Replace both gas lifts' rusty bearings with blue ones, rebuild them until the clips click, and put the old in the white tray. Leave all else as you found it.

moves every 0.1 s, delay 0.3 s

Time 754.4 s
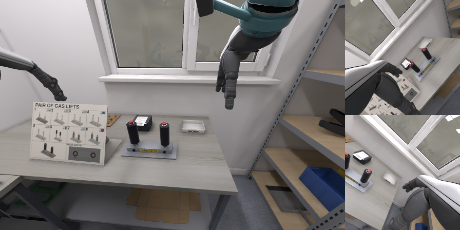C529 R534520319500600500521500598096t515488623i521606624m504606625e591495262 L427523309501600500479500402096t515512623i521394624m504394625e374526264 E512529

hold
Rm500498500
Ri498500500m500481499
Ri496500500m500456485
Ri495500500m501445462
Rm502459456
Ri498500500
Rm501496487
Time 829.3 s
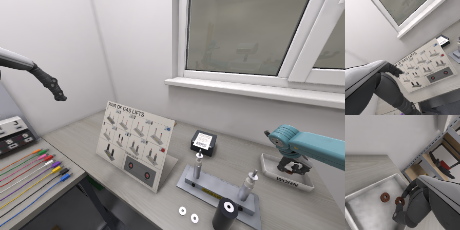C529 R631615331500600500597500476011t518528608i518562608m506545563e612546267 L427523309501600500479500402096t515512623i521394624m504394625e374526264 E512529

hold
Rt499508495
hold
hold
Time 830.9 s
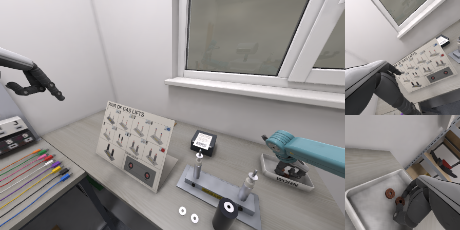C529 R631621332500600500597500476011t518528607i518563609m506545563e611549268 L427523309501600500479500402072t515512623i516395624m506457575e374526264 E512529

R500500500t500498500i500502500 L505515514500495500500t500489499i499512496
R500495500t499497500i499503500 L507520519500493500500t500489493i500513487
R500489500t499494499i499507499m500499504 L508523522500492500500t500488486i500514483
R500480500t499494500i499508499m500499506 L509526524500491500500t500489484i501510487
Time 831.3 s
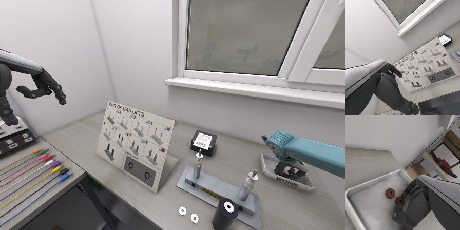C529 R631621332500600500597500476011t518528607i518563609m506545563e610549269 L428526312501600500483500401054t515500624i516406625m506457575e374526265 E512529

R500474499t499496499m500500506 L510528525501490500500t501491488i501503494
R497470492500497500500m500500506 L511529527501489500500i500503498
R491470484500493500500m500500505 L511530528500489500500t500497498i500502500
R486471473500489500500m500499504 L511530527500490500500t500498500i500502500m500500499
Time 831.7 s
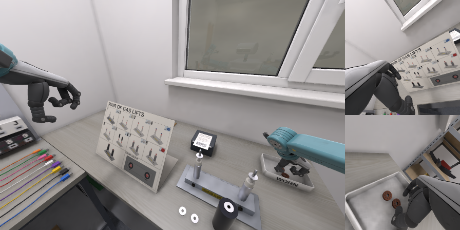C529 R631615332500600500597500476021t517522607i517571608m506544567e611547268 L431536321500600499495499400030t516486610i516423608m506457575e375527267 E512529

R482473465499485500500 L510529526501490500500t500494499i501505499m500500497
R480474460499483501500 L509527525501490500500t500499500i500501500m500499500
R479476459499483501500m500500501 L509525523501491500500t500501500i500499500m500500501
R479479460499484500500 L508521520501493500500
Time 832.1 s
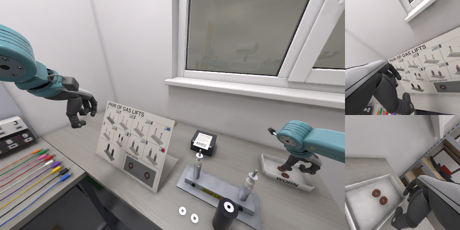C529 R627603323501600501599499487022t516521606i517572608m506544573e619539260 L436549332500600499510499401025t516481607i516425608m506457574e378527273 E512529

R481484464499485500500 L506518516500494500500
R485493473499488501500e510495475 L504513512500495500500
R491501482499492501500 L503508508
R495503491
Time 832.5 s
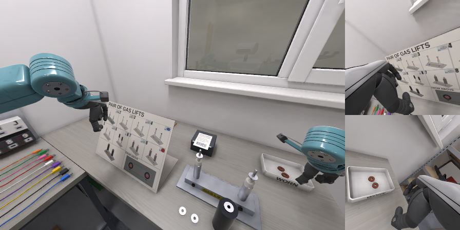C529 R618593307501600501599499511022t516521606i517572608m506544574e629534243 L439558341500600500522500403024t516480606i516426607m506457574e383528280 E512529

L500501501
hold
R501500500500500500500 L500500500500499500500
hold
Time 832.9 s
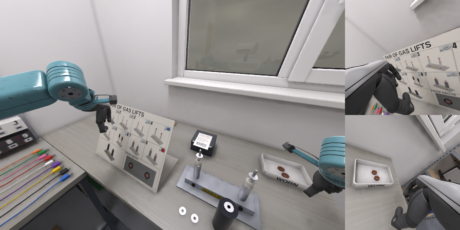C529 R615593300500600500598500521022t516521606i517572608m506544574e632533236 L440561344500600500526500403025t516481606i516425607m506457574e385528283 E512529

hold
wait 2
R500496500e500501499 L500496499e500502500
R500490499e500499497 L500489499501500500500e500501502
R500483499501500500500e499495496 L500483499e501496501
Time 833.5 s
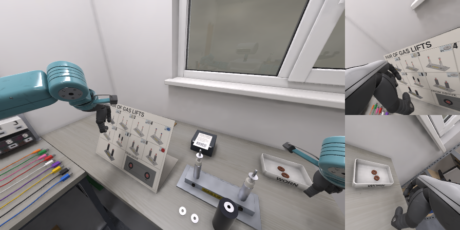C529 R615593300500600500598500521022t516521606i517572608m506544574e632533236 L440561344500600500527500404025t516481606i516425607m506457574e385528283 E512529

R499478499e498490496 L500478499e503492501
R500473500e497486497 L500473499e504489501
R500474500e497484497 L500474499e504487500
R500477500e497484497 L500477500e503486499
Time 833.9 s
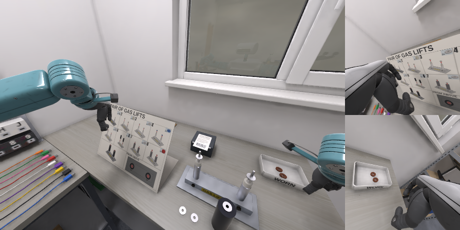C529 R615592302500600501598500521022t516521606i517572608m506544574e632537237 L440560346500600501527501404025t516481606i516425607m506457574e386532286 E512529

R500479500e497483498 L500479500e503485498
R500481500e497483498 L500481500e502485498
R500482500e497485498 L500482500e503487498
R500480500e497483498 L500481501e503486498
